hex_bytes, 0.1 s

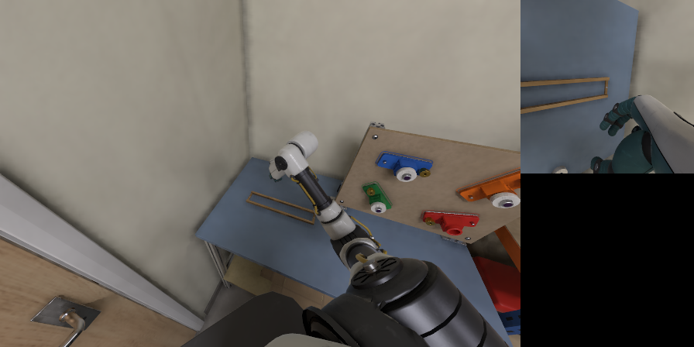R 104 486 524, 32 72 61, -86 49 -13, 38, tips 15 21 125, 24 73 126, 6 73 126, -10 40 66, -22 39 60. Base. Head -30 42. Camera 1504, 0 68 73, 100 0 0

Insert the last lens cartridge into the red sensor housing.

8398378508008008009C6800800800800800800800800800800800800800800800800800800800800
